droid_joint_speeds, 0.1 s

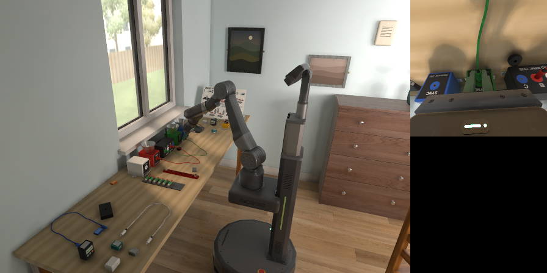R joints 20 38 80 14 38 -29, 614 -235 55, 43 0 -90, 0 100 0, 14. Torso joints 335. Base. Camera -174 1444 870, 32 -86 -40, -94 -35 1

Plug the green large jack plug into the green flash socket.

[0.00, 0.04, -0.07, -0.01, 0.03, 0.02, 1.00, 0.000, 0.000, 0.000, 0.00]
